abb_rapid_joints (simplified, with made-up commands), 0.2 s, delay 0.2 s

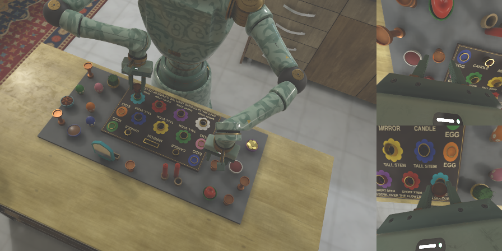R joints 95 27 -100 129 -152 101 60, 400 -58 89, 26 7 -96, 26 -97 0, 34. L joints 87 53 -82 86 112 -102 -115, 563 339 83, 0 1 -100, -1 -100 -1, 50. Torso joints 226. Base. Camera 1069 330 1096, -50 -12 -86, -37 92 9
T_ROB_R: MoveAbsJ [94.5,26.8,-100.3,129.5,-151.9,101.2,59.7], v10, fine, tool0;
T_ROB_R: g_MoveTo 34.5;
T_ROB_L: MoveAbsJ [87.3,52.7,-81.8,86.5,112.2,-102.4,-115.0], v10, fine, tool0;
T_ROB_L: g_MoveTo 49.9;
Set_torso [225.5];
Set_base [0.0,0.0,0.0];

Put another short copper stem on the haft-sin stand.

T_ROB_R: MoveAbsJ [93.0,26.7,-101.3,128.1,-153.4,99.8,59.7], v50, fine, tool0;
T_ROB_R: g_MoveTo 31.9;
T_ROB_L: MoveAbsJ [84.3,52.0,-81.5,84.7,109.7,-99.3,-117.4], v100, fine, tool0;
Set_base [0.0,0.1,0.0];
